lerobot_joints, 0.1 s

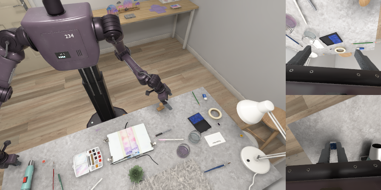R joints 20 39 -8 32 -52 -38 38, 407 -531 768, 0 -1 -100, 10 100 -1, 16. L joints -32 7 25 121 25 -69 31, 305 517 979, 22 53 -82, -94 34 -4, 110. Torso joints 901. Base. Camera 816 219 1776, -60 13 -79, 23 97 -1
{"right_j1.pos": 20.3, "right_j2.pos": 38.8, "right_j3.pos": -8.2, "right_j4.pos": 32.2, "right_j5.pos": -52.4, "right_j6.pos": -37.8, "right_j7.pos": 38.1, "right_grip.pos": 14, "left_j1.pos": -31.7, "left_j2.pos": 6.9, "left_j3.pos": 24.6, "left_j4.pos": 120.8, "left_j5.pos": 25.3, "left_j6.pos": -69.1, "left_j7.pos": 30.7, "left_grip.pos": 100, "t1.pos": 900.5, "forward.pos": 0.0, "left.pos": 0.0, "turn_left.pos": 0.0}

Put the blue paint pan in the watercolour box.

{"right_j1.pos": 19.6, "right_j2.pos": 39.2, "right_j3.pos": -7.8, "right_j4.pos": 33.7, "right_j5.pos": -53.3, "right_j6.pos": -38.2, "right_j7.pos": 39.1, "right_grip.pos": 10, "left_j1.pos": -31.7, "left_j2.pos": 6.8, "left_j3.pos": 24.6, "left_j4.pos": 120.8, "left_j5.pos": 25.2, "left_j6.pos": -69.1, "left_j7.pos": 30.7, "left_grip.pos": 100, "t1.pos": 900.6, "forward.pos": 0.0, "left.pos": 0.0, "turn_left.pos": 0.0}
